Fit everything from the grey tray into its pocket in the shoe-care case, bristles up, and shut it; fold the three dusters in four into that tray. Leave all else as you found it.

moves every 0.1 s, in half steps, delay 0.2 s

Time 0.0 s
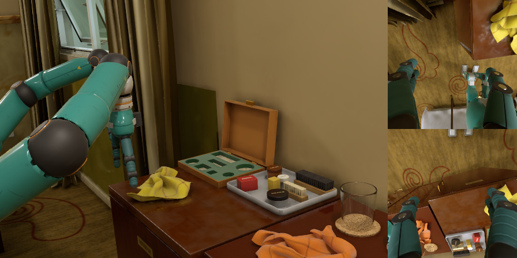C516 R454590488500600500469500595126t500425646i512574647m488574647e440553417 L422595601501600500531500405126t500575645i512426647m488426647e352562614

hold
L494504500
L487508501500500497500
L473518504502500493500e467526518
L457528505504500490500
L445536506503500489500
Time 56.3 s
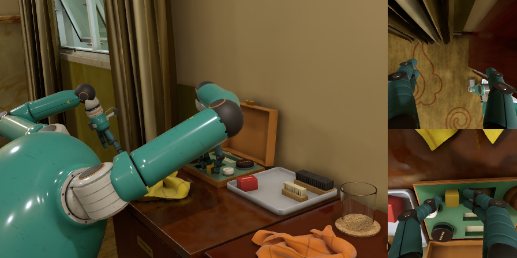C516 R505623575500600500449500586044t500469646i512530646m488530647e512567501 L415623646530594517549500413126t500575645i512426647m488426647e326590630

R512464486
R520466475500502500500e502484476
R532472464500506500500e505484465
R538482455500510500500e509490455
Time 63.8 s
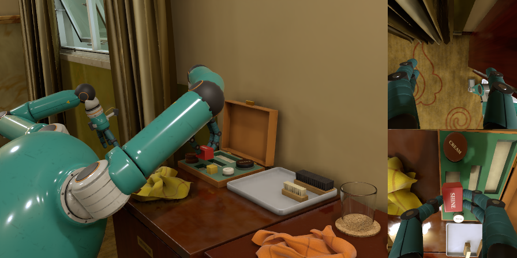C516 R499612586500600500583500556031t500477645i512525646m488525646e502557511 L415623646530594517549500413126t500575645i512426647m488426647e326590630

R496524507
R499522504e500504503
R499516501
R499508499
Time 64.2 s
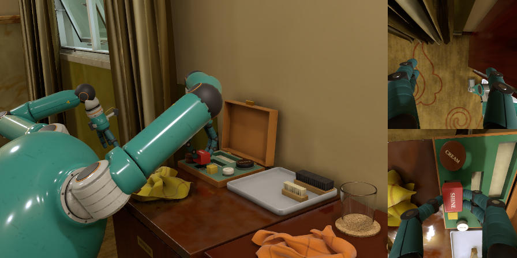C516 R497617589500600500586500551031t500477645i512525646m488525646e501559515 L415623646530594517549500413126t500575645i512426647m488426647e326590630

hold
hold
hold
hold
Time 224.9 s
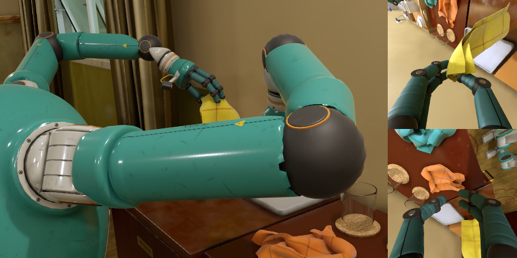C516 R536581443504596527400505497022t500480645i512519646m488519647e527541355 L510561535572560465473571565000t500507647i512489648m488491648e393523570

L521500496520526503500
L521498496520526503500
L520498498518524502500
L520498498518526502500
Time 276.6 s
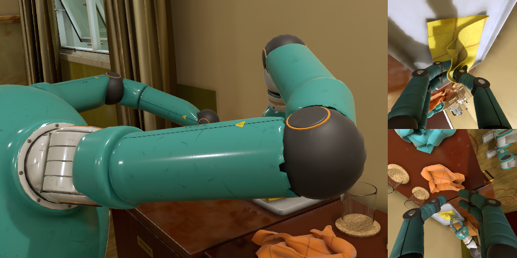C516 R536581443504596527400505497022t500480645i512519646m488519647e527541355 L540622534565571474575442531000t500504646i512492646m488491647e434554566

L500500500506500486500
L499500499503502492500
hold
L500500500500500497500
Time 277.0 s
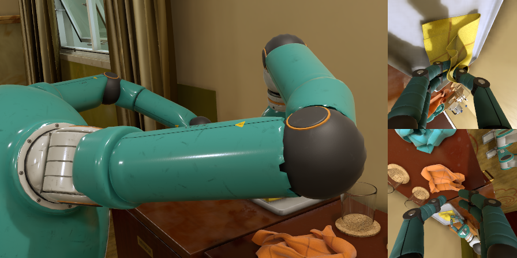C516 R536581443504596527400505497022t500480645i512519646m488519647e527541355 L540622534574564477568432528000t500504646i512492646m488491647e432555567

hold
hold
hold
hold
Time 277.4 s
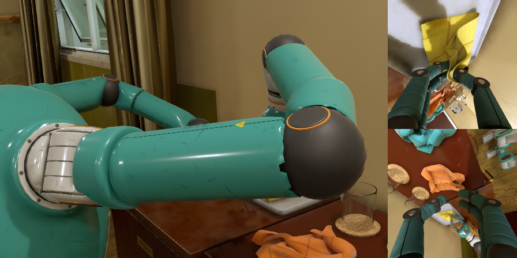C516 R536581443504596527400505497022t500480645i512519646m488519647e527541355 L540622534575562477566430528000t500504646i512492646m488491647e431556568

Lt500487490
Lt500513498
Lt500513499
Lt500517501
Lt500514500
hold
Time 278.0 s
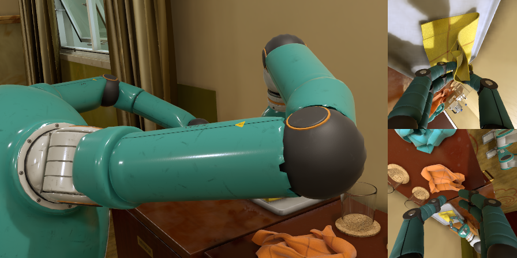C516 R536581443504596527400505497022t500480645i512519646m488519647e527541355 L540622534575562477566430528000t500518645i512504641m488504642e431556568

hold
hold
hold
hold
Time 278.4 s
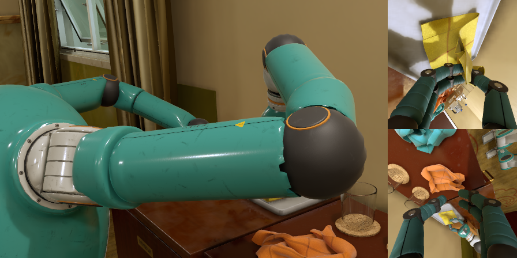C516 R536581443504596527400505497022t500480645i512519646m488519647e527541355 L540622534575562477566430528000t500532646i512515634m488517634e431556568

hold
hold
Lt500498499
hold
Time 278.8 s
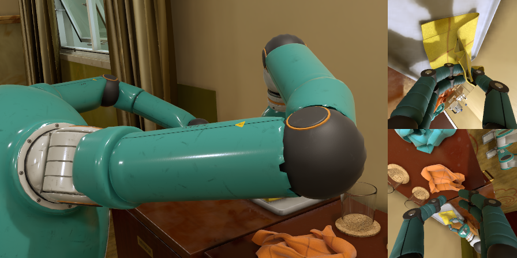C516 R536581443504596527400505497022t500480645i512519646m488519647e527541355 L540622534575562477566430528000t500532645i512515634m488517633e431556568

Lt500497499
hold
hold
Lt500498499
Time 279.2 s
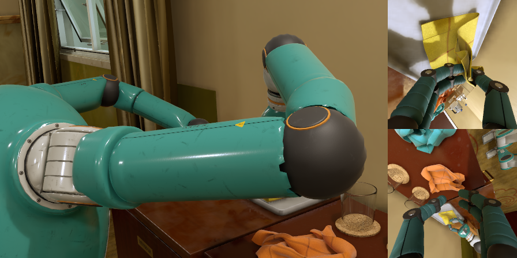C516 R536581443504596527400505497022t500480645i512519646m488519647e527541355 L540622534575562477566430528000t500530645i512515634m488517633e431556568

Lt500507500i500496500m500495500
Lt500496498i500481511m500483510
Lt500490498i500481511m500482511
Lt500488498i500480510m500481510
Li500487505m500484506
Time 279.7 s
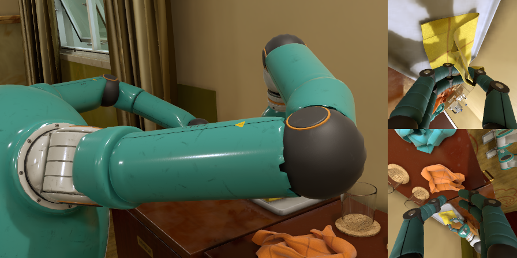C516 R536581443504596527400505497022t500480645i512519646m488519647e527541355 L540622534575562477566430528004t500532644i512510636m488512635e431556568

Lt500498500
Lt500504503
hold
hold
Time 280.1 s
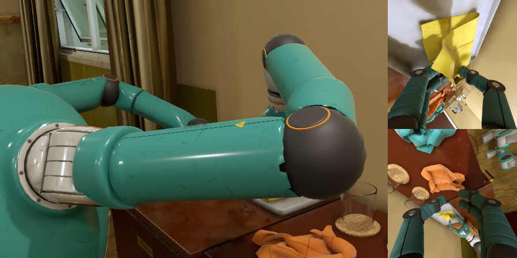C516 R536581443504596527400505497022t500480645i512519646m488519647e527541355 L540622534575562477566430528013t500521642i512490646m488492646e431556568

hold
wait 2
L497500500
L496498499
L490498496
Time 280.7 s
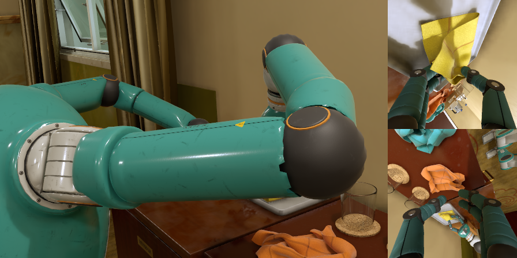C516 R536581443504596527400505497022t500480645i512519646m488519647e527541355 L540622534575562477566430528019t500525646i512489647m488489647e431556568

L486496494
L483494494
L485494493500498503500
L483496491
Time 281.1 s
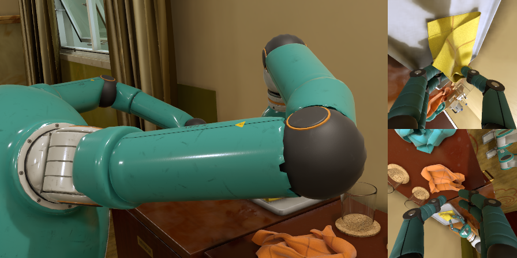C516 R536581443504596527400505497022t500480645i512519646m488519647e527541355 L538621533575562477566430528019t500525646i512489647m488489647e429557569

L482494493e487494504
L478492491499500501500
L480490491
L489500494
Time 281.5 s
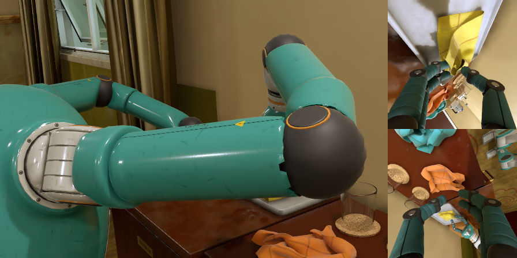C516 R536581443504596527400505497022t500480645i512519646m488519647e527541355 L534620532574563478567431528019t500525646i512489647m488489647e426557570

hold
hold
R500500500 L500500500
L500498500499498501500t500499500i500488500m500488500
L497492500499494504500t500507500i500480500m500479500
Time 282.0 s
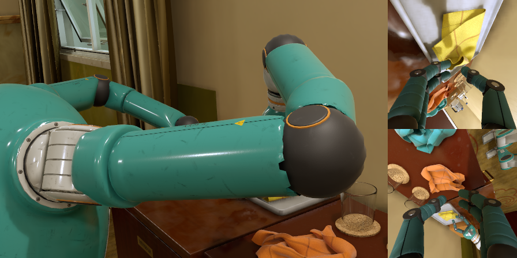C516 R536581443504596527400505497022t500480645i512519646m488519647e527541355 L532620531574563477567432529019t500525646i512489647m488489647e424556570

L497484500496490507500t500516500i500473500m500473500
L499476499491484514500t500523500i500472500m500472500
L497470497490480518500t500523500i500475500m500475500
L499468496490478518500i500484499
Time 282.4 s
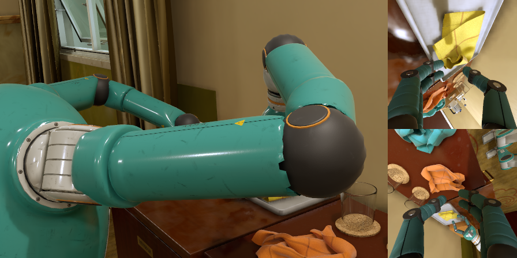C516 R536581443504596527400505497022t500480645i512519646m488519647e527541355 L532618531573565479568434532043t500531646i512472647m488472647e424555571

L499474499487476518500
L504482499484476515500
L508490500483478514500
L508496500480478514500e517492492
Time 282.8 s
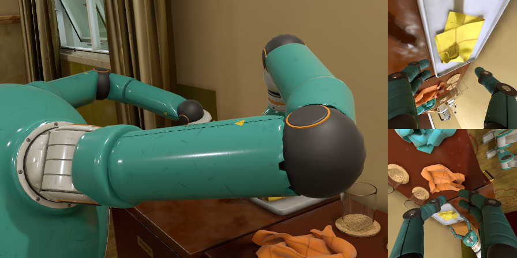C516 R536581443504596527400505497022t500480645i512519646m488519647e527541355 L531613530568572484569445546087t500553646i512449647m488449647e426551570

L508498500480478514500
L510498499481478512500
L510498499481478512500
L508496500481476512500
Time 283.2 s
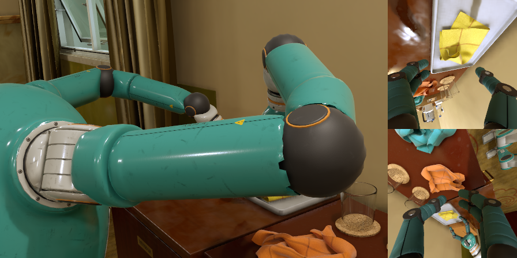C516 R536581443504596527400505497022t500480645i512519646m488519647e527541355 L533611530562577485564462567090t500554646i512447646m488447647e430549568

L508496500481478512500
L510496502481478512500
L510498499481478512500
L510498499481478512500
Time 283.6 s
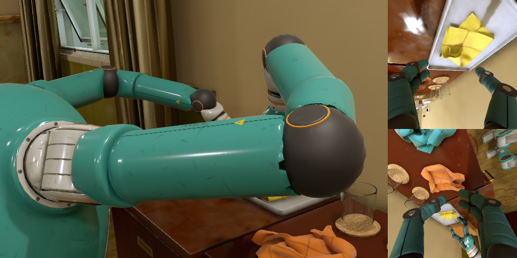C516 R536581443504596527400505497022t500480645i512519646m488519647e527541355 L534610530557580484556476579090t500554646i512447646m488447647e433550567

L510496502481476512500
L508496500481476512500
L508498500481478512500
L508498500480478514500
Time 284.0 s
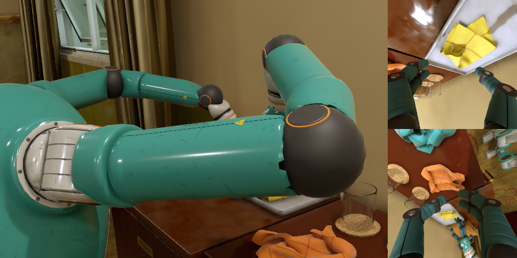C516 R536581443504596527400505497022t500480645i512519646m488519647e527541355 L537610530552583481541495591090t500554646i512447646m488447647e436550565

L508500500481480512500
L508506500484482510500
L506512500490486507500
L504522499494494503500
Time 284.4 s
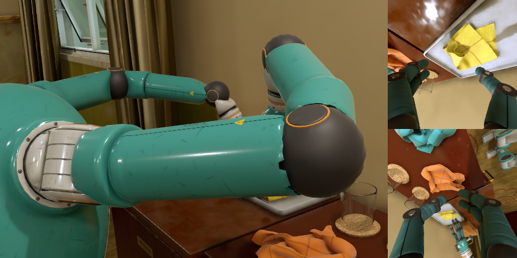C516 R536581443504596527400505497022t500480645i512519646m488519647e527541355 L538609530547585477526512596090t500554646i512447646m488447647e439551563

L503530497499498501500
L501532499
L503530497
L503532497
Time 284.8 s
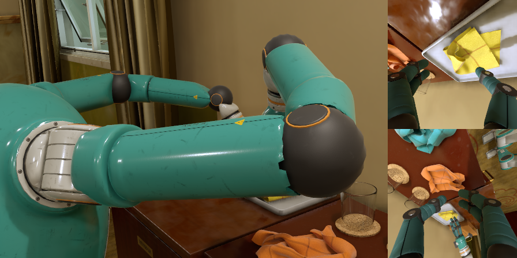C516 R536581443504596527400505497022t500480645i512519646m488519647e527541355 L539614530546585475519518597090t500554646i512447646m488447647e441554562

L503532497
L501528496
L500522492
L500512483e506496497
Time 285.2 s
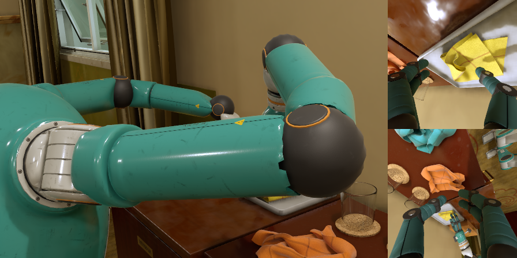C516 R536581443504596527400505497022t500480645i512519646m488519647e527541355 L540620529546585476519517597090t500554646i512447646m488447647e442557561

L499502476
L499496473
L499494473
L499496473
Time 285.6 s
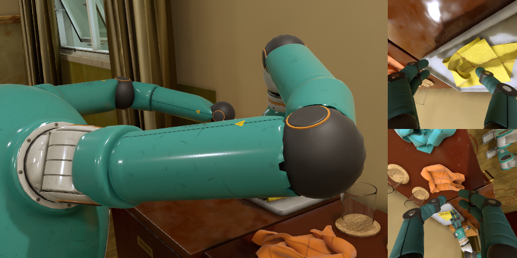C516 R536581443504596527400505497022t500480645i512519646m488519647e527541355 L540623526546585476519517597090t500554646i512447646m488447647e443557561

L499496473
L499494473
L499492473
L499492473
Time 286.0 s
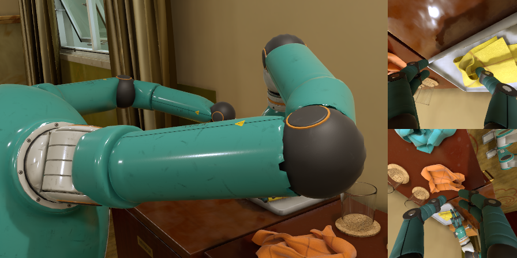C516 R536581443504596527400505497022t500480645i512519646m488519647e527541355 L540622520546585476519517597090t500554646i512447646m488447647e444556560

L498492474
L498494474
L499496473
L499498473
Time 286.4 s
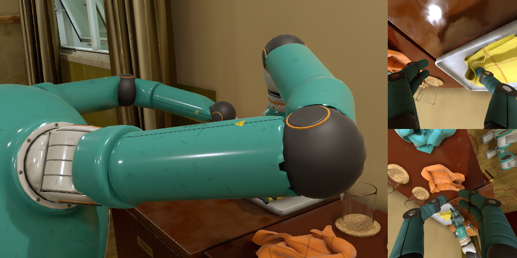C516 R536581443504596527400505497022t500480645i512519646m488519647e527541355 L539621515546585476519517597090t500554646i512447646m488447647e446555559

L499500473
L498502472
L498504474
L499504482
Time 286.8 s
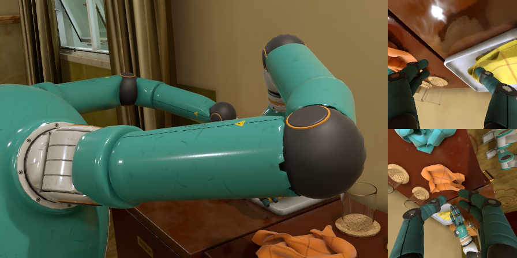C516 R536581443504596527400505497022t500480645i512519646m488519647e527541355 L539620509546585476519517597090t500554646i512447646m488447647e448555557

L500502489
L500502494
hold
hold
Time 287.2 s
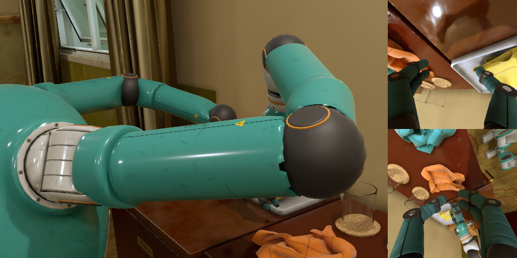C516 R536581443504596527400505497022t500480645i512519646m488519647e527541355 L539621505546585476519517597090t500554646i512447646m488447647e449555556

hold
L499494501
L496490504
L494482508
L491480514
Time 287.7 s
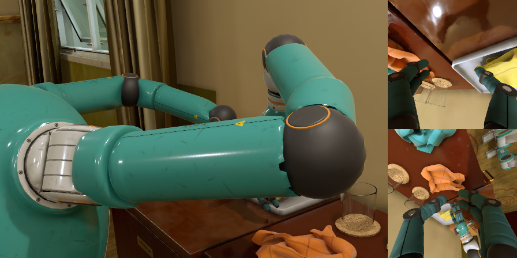C516 R536581443504596527400505497022t500480645i512519646m488519647e527541355 L539621504546585476519518597090t500554646i512447646m488447647e449555556

L487486524
L481496535
L478502541
L477506542e464494523
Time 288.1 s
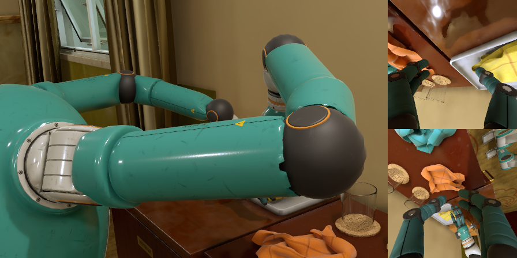C516 R536581443504596527400505497022t500480645i512519646m488519647e527541355 L537617507546585476519517597090t500554646i512447646m488447647e446553558

L475508541
L478510538
L484516527500500500500
L490516518
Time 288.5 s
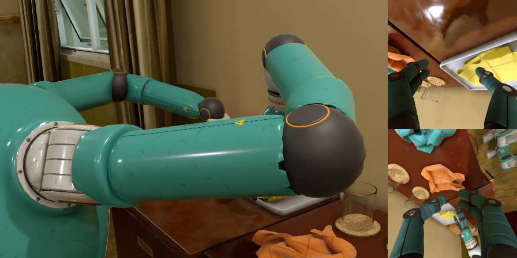C516 R536581443504596527400505497022t500480645i512519646m488519647e527541355 L532618516546585476519517597090t500554646i512447646m488447647e439552563

L494520511
L494520508
L496516507
L497510506
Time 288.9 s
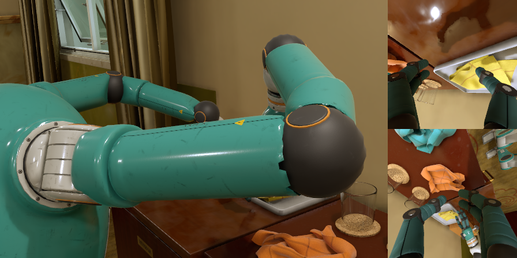C516 R536581443504596527400505497022t500480645i512519646m488519647e527541355 L529622521546585476519517597090t500554646i512447646m488447647e436554565

hold
L500502500
hold
hold
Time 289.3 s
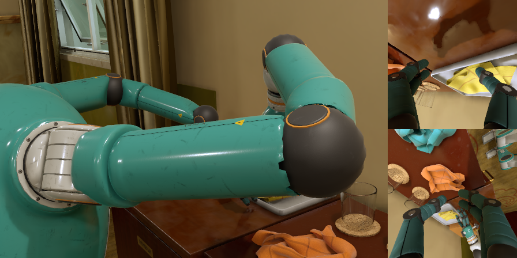C516 R536581443504596527400505497022t500480645i512519646m488519647e527541355 L528624522546585476519517597090t500554646i512447646m488447647e435555565

hold
L500502500
hold
L500504500
hold
L500504500
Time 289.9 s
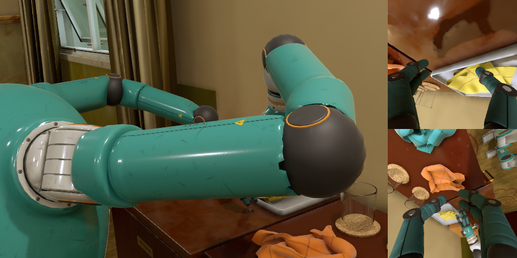C516 R536581443504596527400505497022t500480645i512519646m488519647e527541355 L528624522546585476519517597090t500554646i512447646m488447647e435555565

hold
L500502500
L500504500
hold
L500500500
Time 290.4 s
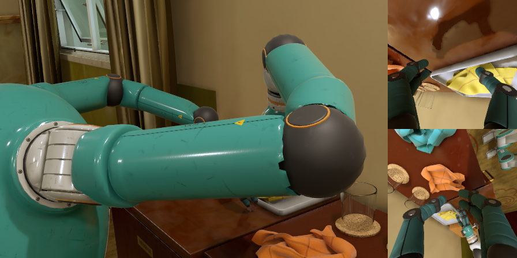C516 R536581443504596527400505497022t500480645i512519646m488519647e527541355 L528625522546585476519517597090t500554646i512447646m488447647e435556565

Lt500500499
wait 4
L500500503
L499500504t500499501
L497500508
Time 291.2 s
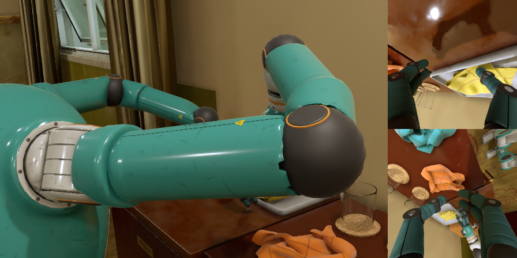C516 R536581443504596527400505497022t500480645i512519646m488519647e527541355 L528625522546585476519517597090t500554645i512447646m488447647e435556565

L497502511
L498502513
L498502513t500501500
L498502513t500502500
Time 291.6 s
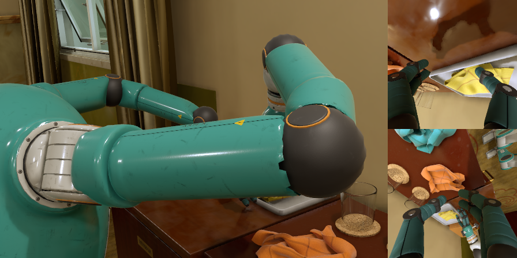C516 R536581443504596527400505497022t500480645i512519646m488519647e527541355 L528625523546585476519517597089t500553646i512447646m488447647e434556566

L498500513
L500500511t500502500
L500500511t500502500
L500500511t500502500
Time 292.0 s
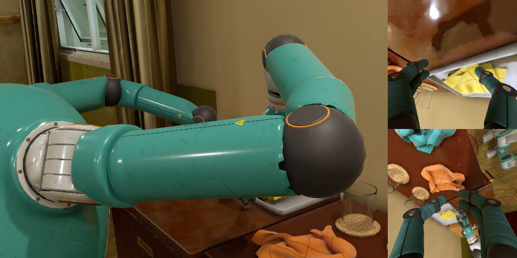C516 R536581443504596527400505497022t500480645i512519646m488519647e527541355 L528625526546585476519517597089t500553646i512447646m488447647e433556566

L501500513
L500500511t500502499
L500500508
hold
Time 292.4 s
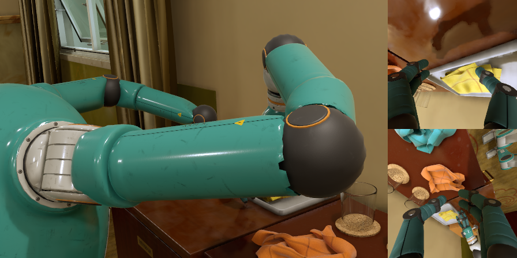C516 R536581443504596527400505497022t500480645i512519646m488519647e527541355 L528625528546585476519517597090t500554646i512447646m488447647e433556567

hold
Lt500499500
hold
Lt500495500i500505500m500503499
L499494499t500487500i500512500m500511499
L499486499i500512500m500511500
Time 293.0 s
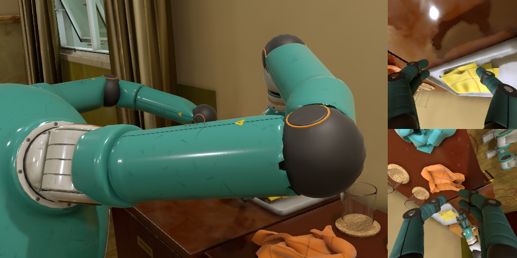C516 R536581443504596527400505497022t500480645i512519646m488519647e527541355 L528625530546585476519517597091t500555645i512447646m488447647e432556567

L500476500i500512500m500513500
L497466500t500496500i500512500m500513500
L492462500500504497500t500496500i500512500m500512500
L484462501502508493500t500494500i500505500m500506500
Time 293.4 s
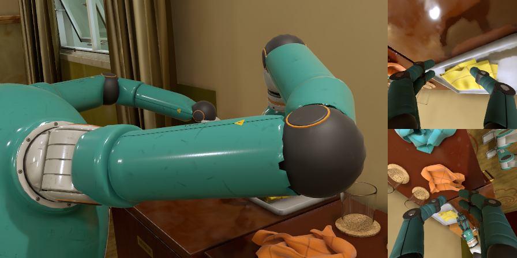C516 R536581443504596527400505497022t500480645i512519646m488519647e527541355 L527622529546585476519517597065t500543645i512461646m488460646e432555567

L472464502503516489500t500488500i500505500m500505500
L460464502503522486500t500497500m500502500
L453466506505524485500t500488498i500512498m500511498
L452466508506526483500t500496500i500502500m500502500
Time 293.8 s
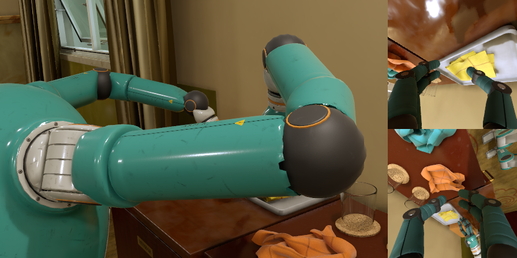C516 R536581443504596527400505497022t500480645i512519646m488519647e527541355 L523613530550583473528514595048t500534645i512469647m488469646e426551570

L452464505505526485500t500488498i500508499m500508499
L452466505503526483500t500500501i500496501m500497501
L453468506502526482500t500502501
L450472509500526483500
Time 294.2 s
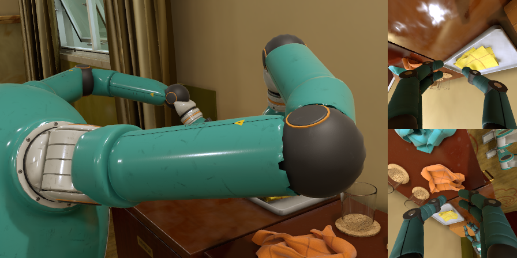C516 R536581443504596527400505497022t500480645i512519646m488519647e527541355 L514607531553578468544507590035t500527644i512475646m488475646e413548574

L452478513497526486500i500498500
L450484517495526486500
L449486519492526486500
L450486517490526484500
